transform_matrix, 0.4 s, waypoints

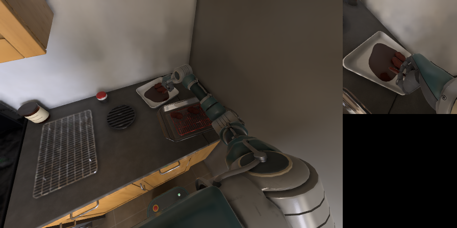R 664 -263 979, 4 1 -100, 98 22 4, 0, tips 18 42 104, 19 58 106, 7 45 63, -10 42 56, -21 41 51. Base. Head -25 55. Camera 119 -35 1552, 52 -24 -82, -42 -91 0
matrix: -0.215 0.976 0.039 0.664 0.977 0.215 0.005 -0.263 -0.003 0.039 -0.999 0.979; gripper: 0.000; thumb: 0.018 0.042 0.104; index: 0.019 0.058 0.106; middle: 0.007 0.045 0.063; ring: -0.010 0.042 0.056; little: -0.021 0.041 0.051
base: 0.000 0.000 0.000
head: -0.437 0.959

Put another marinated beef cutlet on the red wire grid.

matrix: -0.166 0.986 0.031 0.656 0.986 0.166 0.008 -0.262 0.002 0.032 -0.999 0.989; thumb: 0.019 0.045 0.103; index: 0.019 0.053 0.105; middle: 0.006 0.045 0.063; ring: -0.011 0.043 0.056
head: -0.436 0.959
